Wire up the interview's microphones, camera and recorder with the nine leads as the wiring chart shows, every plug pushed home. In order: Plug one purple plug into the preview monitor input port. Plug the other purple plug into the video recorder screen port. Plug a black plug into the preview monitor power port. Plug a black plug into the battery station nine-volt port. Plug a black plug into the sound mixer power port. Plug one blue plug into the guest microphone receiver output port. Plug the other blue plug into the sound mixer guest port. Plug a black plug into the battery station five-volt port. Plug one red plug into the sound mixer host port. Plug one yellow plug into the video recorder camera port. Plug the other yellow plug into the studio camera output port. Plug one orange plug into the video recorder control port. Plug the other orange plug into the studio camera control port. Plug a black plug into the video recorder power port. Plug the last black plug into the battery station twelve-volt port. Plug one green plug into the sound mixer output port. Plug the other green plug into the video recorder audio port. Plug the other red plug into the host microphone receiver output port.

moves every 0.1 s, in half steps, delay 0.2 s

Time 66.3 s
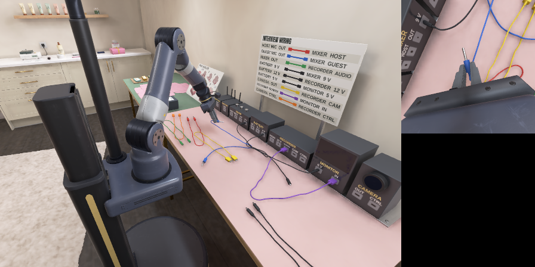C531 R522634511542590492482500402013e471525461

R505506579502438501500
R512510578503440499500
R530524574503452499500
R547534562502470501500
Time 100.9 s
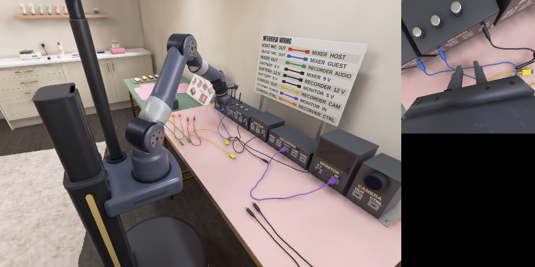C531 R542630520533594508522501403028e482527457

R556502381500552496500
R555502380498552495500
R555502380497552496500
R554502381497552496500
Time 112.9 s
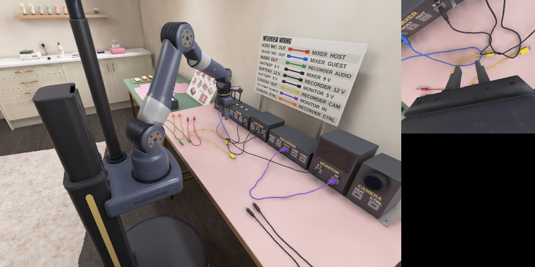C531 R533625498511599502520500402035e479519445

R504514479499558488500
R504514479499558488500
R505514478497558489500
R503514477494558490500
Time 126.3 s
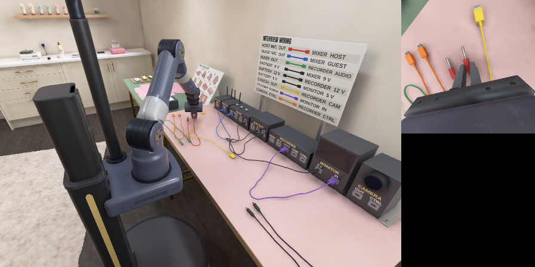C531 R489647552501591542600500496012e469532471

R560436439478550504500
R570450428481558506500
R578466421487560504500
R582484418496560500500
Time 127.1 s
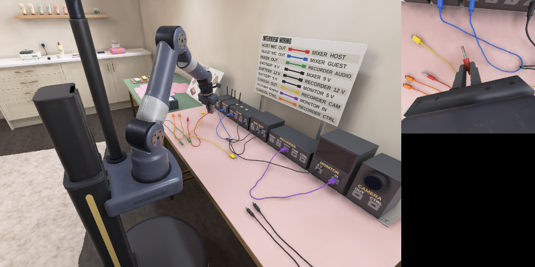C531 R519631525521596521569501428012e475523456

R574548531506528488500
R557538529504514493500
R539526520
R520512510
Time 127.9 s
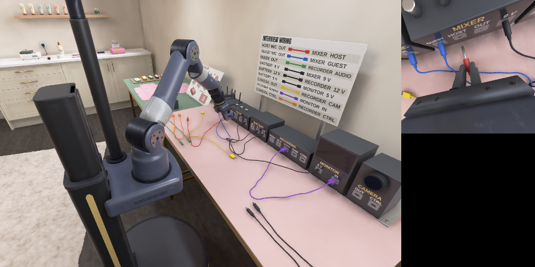C531 R539643531535592518546500411012e484535467

R506498501
R514498503
R518498505
R517496506
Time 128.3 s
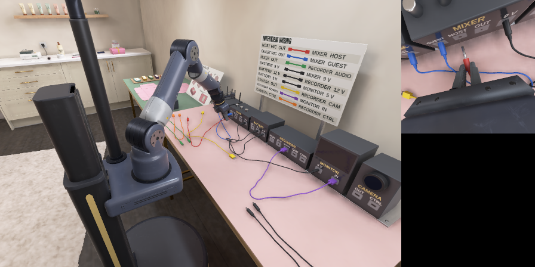C531 R540643532536592518546500411012e484536467

R518496509
R519498507
R519498507
R521498508
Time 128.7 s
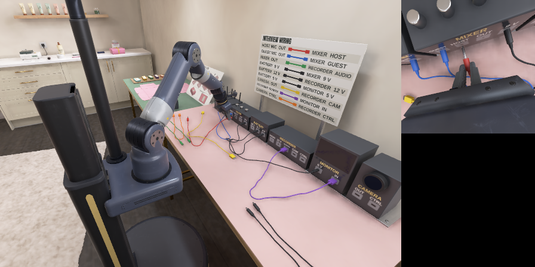C531 R544643534536592518546500411012e486538468

R520498510
R520498510
R520498510
R523498512
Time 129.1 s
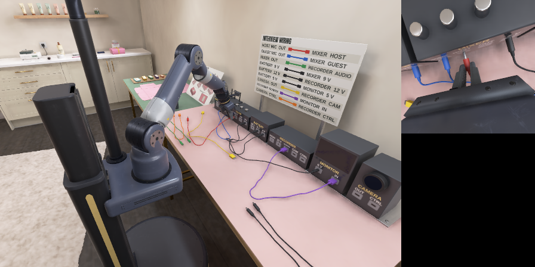C531 R548643536535592518546500411012e488540469

R523498512
R516498508
R511498505
hold
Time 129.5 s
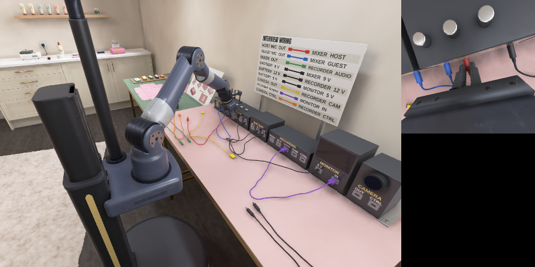C531 R551643537535592517546500411012e490542470

hold
R502498501
R496498495
hold
R496498495
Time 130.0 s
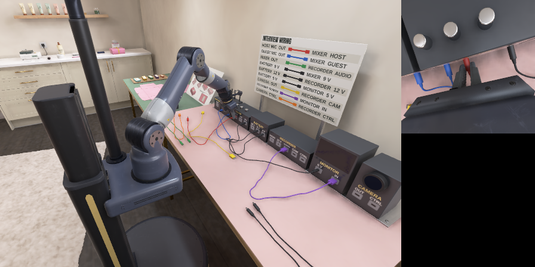C531 R551643537535592518546500411012e490542470

hold
hold
R496498495500500500523
hold
hold
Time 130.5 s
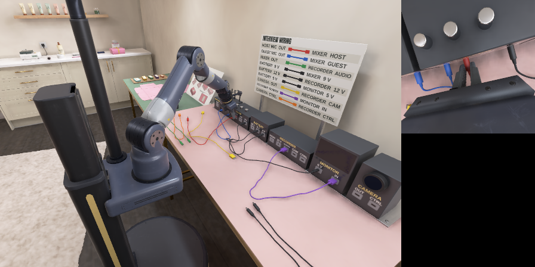C531 R551643537536592518546500411016e489541469

hold
hold
hold
R496492495
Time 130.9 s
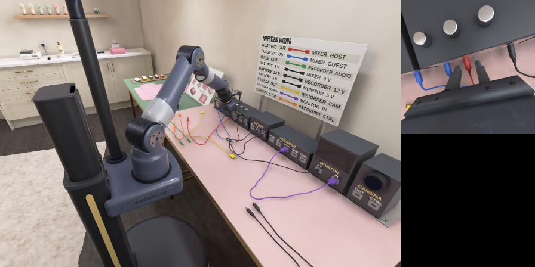C531 R550643537536592518546500411035e489541469

R490480493
R479464494
R464448495
R443448507500490500500
R423458528500470500500
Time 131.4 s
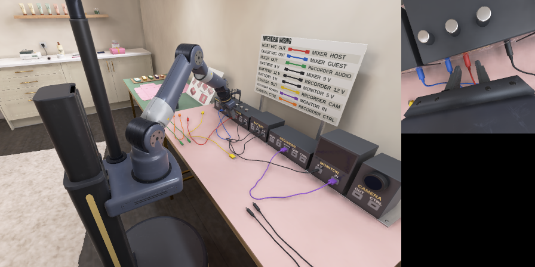C531 R547638536536592518546500411035e485536467

R415474551500456500500
R418486568501446498500
R426500579503440499500
R431506586502440501500
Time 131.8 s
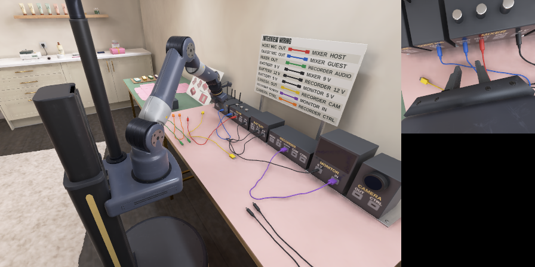C531 R531630544531591526566500425035e478532467

R435514588502440501500
R435522584503440499500
R437530575503444499500
R440536568503452499500
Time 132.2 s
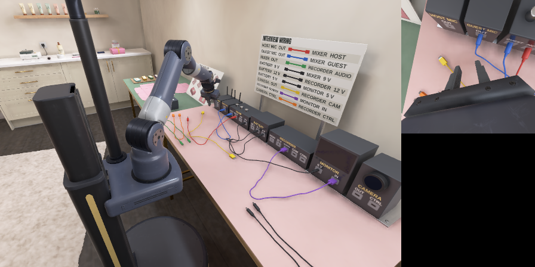C531 R516633563516591538592500461035e476539475

R453534552502466501500
R463530537502482501500
R480516521
R490506506
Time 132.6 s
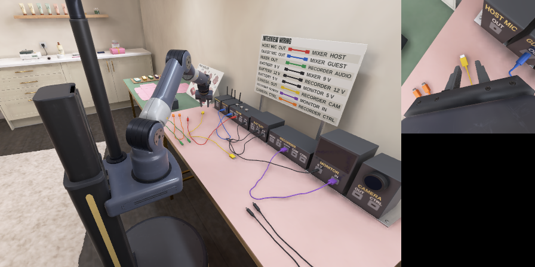C531 R504640577504591541600500491035e475549483

R498498499
hold
hold
R502518496
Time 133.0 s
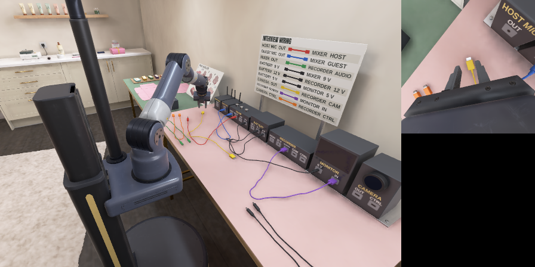C531 R503642579503591542600500492035e475550484

R502536496500498500500
R502542496
R501534498
R499526497
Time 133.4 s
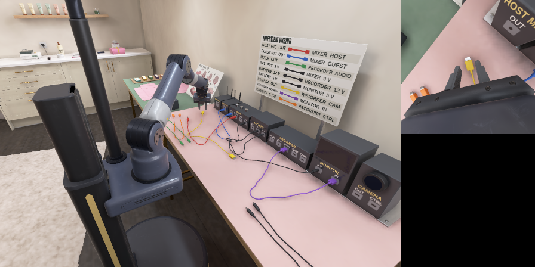C531 R503647579503591542600500493035e476553485

R499516497
R499508497
R499506497
hold
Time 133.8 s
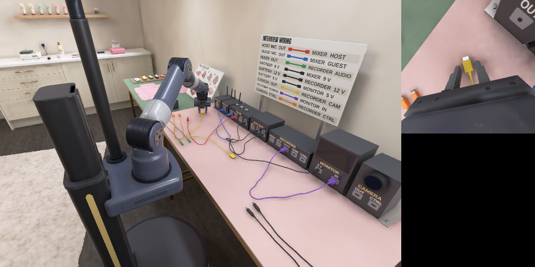C531 R503653579503591542600500493035e476556487

hold
R499498497500500500465
hold
R499496497
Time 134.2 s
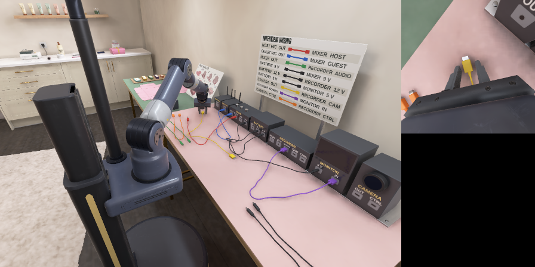C531 R503653579503591542600500493033e476556487

hold
hold
hold
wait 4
R501478494
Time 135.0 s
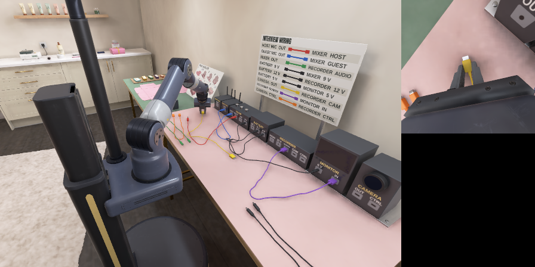C531 R503653579503591542600500493019e476556487

R504454484
R510430467
R514418451500504500500
R519410436500510500500
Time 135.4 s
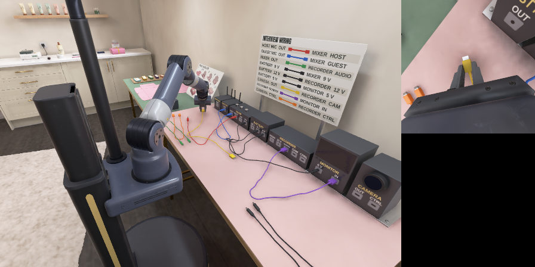C531 R504645575503591542600500493019e476549483

R523408424500514500500
R528420413499516502500
R536430404499520502500
R542448396498522499500
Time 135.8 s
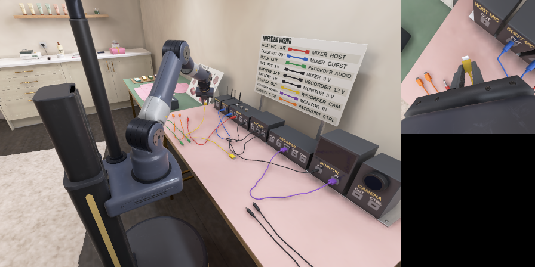C531 R509626560507590542599500483019e474532468

R545462390498522499500
R549472386498522499500
R550478384499522502500
R549482386499522502500
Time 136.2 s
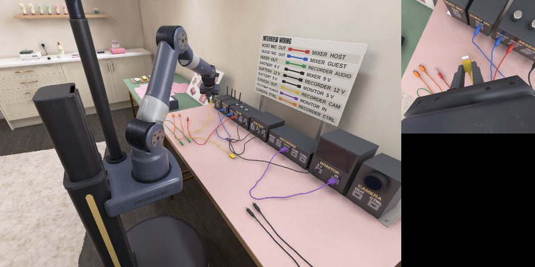C531 R519617537514590540595500468019e473520452

R551482387498522499500
R552486385498522499500
R554492386498520499500
R556498385500522500500
